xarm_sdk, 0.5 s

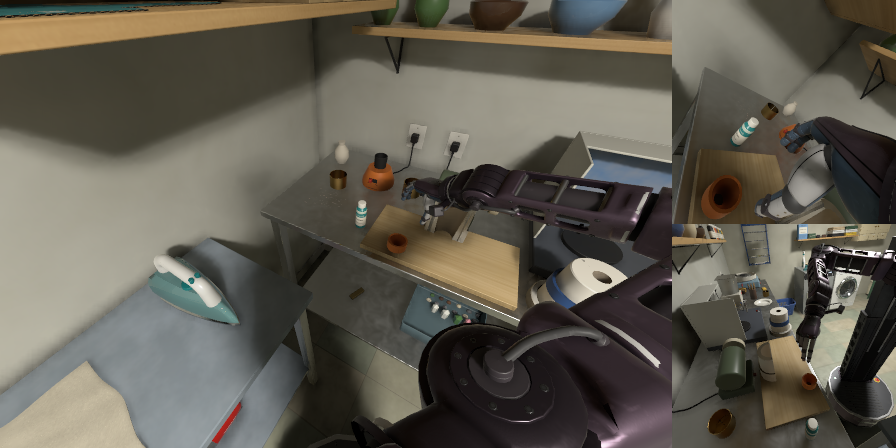R 351 -511 181, 23 -7 -97, 92 -31 24, 66, tips 13 0 104, 20 79 105, 5 79 106, -9 34 54, -18 33 48. Base. Head -40 43. Camera 113 -57 573, 56 -47 -68, -64 -77 0
arm.set_servo_cartesian([350.6, -511.2, 181.3, 165.8, -0.3, 71.5])
arm.set_gripper_position(696)
arm.move_thumb(12.6, 0.5, 104.5)
arm.move_index(20.1, 79.3, 105.2)
arm.move_middle(5.1, 78.9, 105.6)
arm.move_ring(-8.8, 34.0, 53.8)
arm.move_little(-18.4, 32.9, 47.7)
base.move(0.0, 0.0, 0.0)
head.move(-40.1, 43.0)

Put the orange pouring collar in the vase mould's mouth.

arm.set_servo_cartesian([371.7, -505.2, 109.5, 179.6, 0.0, 68.4])
arm.set_gripper_position(697)
arm.move_thumb(13.0, -0.1, 105.0)
arm.move_index(20.1, 78.5, 105.4)
arm.move_middle(5.0, 78.3, 105.6)
arm.move_ring(-8.8, 34.0, 54.7)
arm.move_little(-17.5, 32.9, 49.1)
base.move(-0.2, 0.0, 0.0)
